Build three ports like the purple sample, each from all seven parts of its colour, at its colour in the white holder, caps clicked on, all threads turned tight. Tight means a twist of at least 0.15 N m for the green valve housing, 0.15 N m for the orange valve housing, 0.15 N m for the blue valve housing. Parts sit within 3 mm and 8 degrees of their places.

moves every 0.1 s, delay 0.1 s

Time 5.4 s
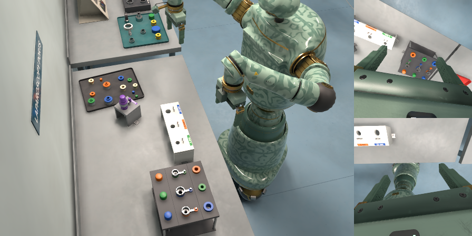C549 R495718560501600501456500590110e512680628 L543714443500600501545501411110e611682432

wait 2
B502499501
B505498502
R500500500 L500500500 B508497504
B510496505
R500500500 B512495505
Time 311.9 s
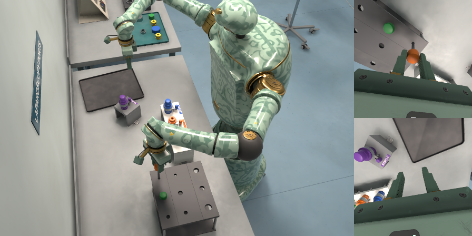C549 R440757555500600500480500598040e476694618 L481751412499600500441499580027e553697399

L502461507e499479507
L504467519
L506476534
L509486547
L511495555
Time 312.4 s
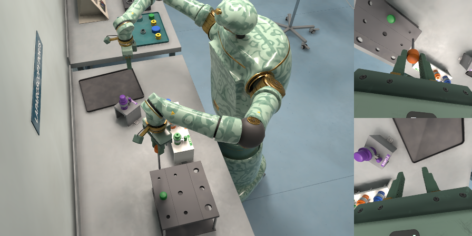C549 R440757555500600500480500598040e476694618 L483733424499600500441499580027e553686403

L511499557
L510500558
L510500558
L511500558e483483521
L511501558e482483524
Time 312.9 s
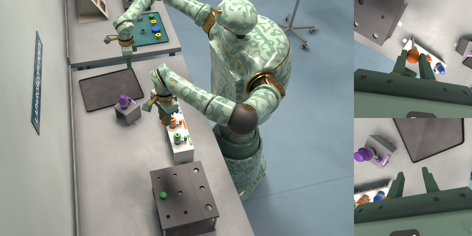C549 R440757555500600500480500598040e476694618 L488733455499600499441500580027e545679412

L511501557e480485527
L510502557
L509504550
L507508537
L504508522
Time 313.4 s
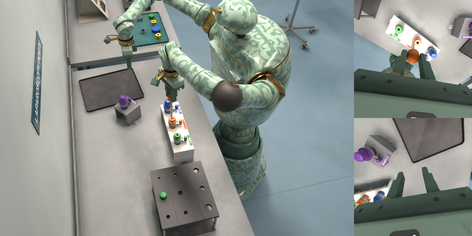C549 R440757555500600500480500598040e476694618 L493734485500600499441500580027e534672426

L502504509
L501501502501500500500
hold
hold
L499506501
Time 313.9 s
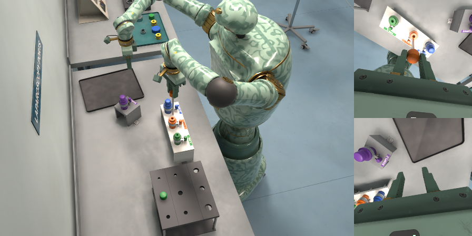C549 R440757555500600500480500598040e476694618 L494736489500600500441500580027e533673427

L498513501
L499514500
L500511500
L500506500
hold
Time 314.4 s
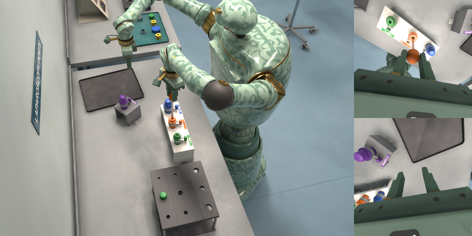C549 R440757555500600500480500598040e476694618 L493742489500600500441499580027e530676427

hold
hold
L501510500
L502522499
L502529499e493513498
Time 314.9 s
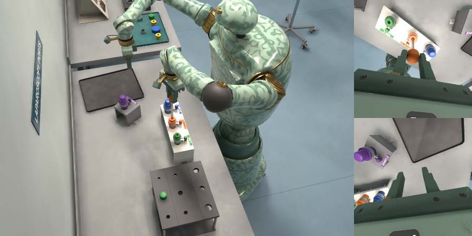C549 R440757555500600500480500598040e476694618 L493747489500600500441500580027e529679426

L502531499e492515499
L502529500e492515499
L501523500
L501513500
hold
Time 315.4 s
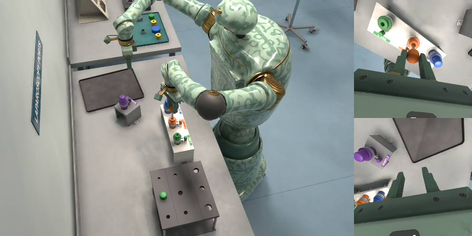C549 R440757555500600500480500598040e476694618 L493761488500600500440499580027e525686426

hold
hold
L500513500
L500526500
L500528500
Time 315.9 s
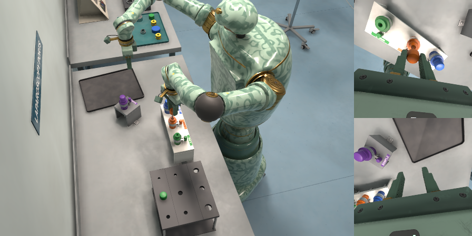C549 R440757555500600500480500598040e476694618 L493767488500600500440499580027e524690426

L500523500
L500512500
hold
hold
L501499500500500500515
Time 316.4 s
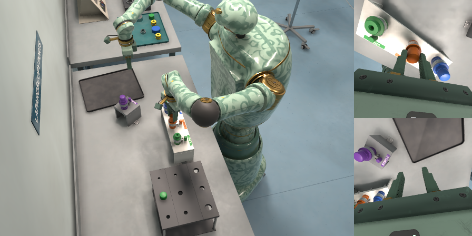C549 R440757555500600500480500598040e476694618 L493774488500600500440499580027e522694426

hold
hold
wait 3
L500486500
L500473496
L499471482
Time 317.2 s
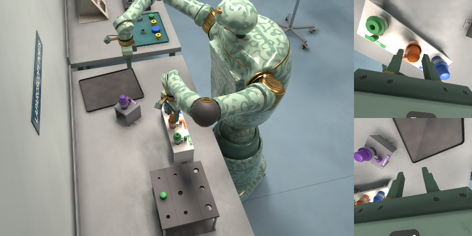C549 R440757555500600500480500598040e476694618 L493769488500600500440499580042e524690425

L498477465
L496486451
L496494444
L496499442
L495501441e531510473
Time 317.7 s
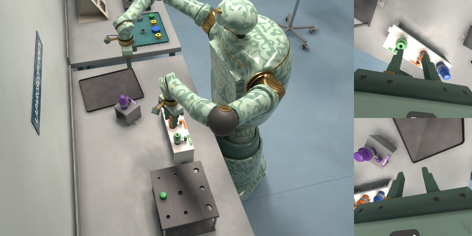C549 R440757555500600500480500598040e476694618 L491761461499600501440499580042e540692408

L495501441
L495501440
L495502440
L495501440
L495501441
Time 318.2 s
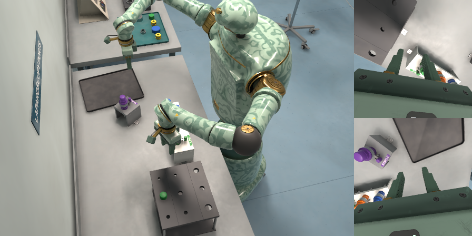C549 R440757555500600500480500598040e476694618 L489761431499600501440499580042e555699398

L495501441
L495501441e510506495
L495503443e503504498
L496506454e499506499
L497509469498500500500e498507500
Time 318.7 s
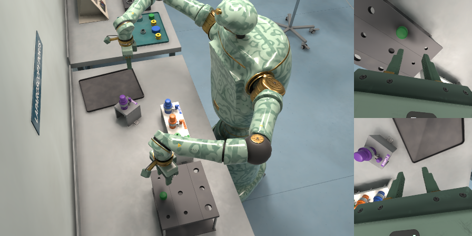C549 R440757555500600500480500598040e476694618 L487762399500600501440499580042e560703395

L498507484
L499502496
hold
hold
L500510501
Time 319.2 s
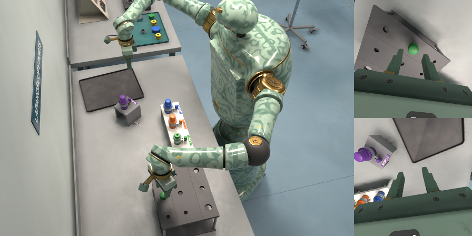C549 R440757555500600500480500598040e476693618 L486765393500600500440500580042e559704396

L500520501
L500522500
L500519500
L500511501
hold
